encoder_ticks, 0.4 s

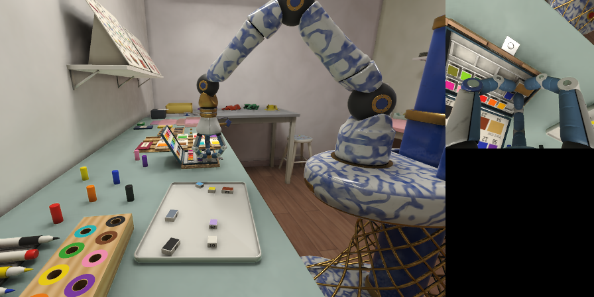R joints 9 36 -10 99 9 45 -121, 522 -142 25, 1 0 -100, -12 99 -1, 19, tips 0 -16 131, 17 7 132, -16 7 132. Torso joints 449. Base. Camera 503 592 277, -4 -96 -29, -100 4 0
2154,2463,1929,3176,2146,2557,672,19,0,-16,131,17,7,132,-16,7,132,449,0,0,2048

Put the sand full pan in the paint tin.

2156,2471,1932,3176,2148,2549,672,4,0,-16,131,12,7,130,-12,7,130,449,0,0,2048
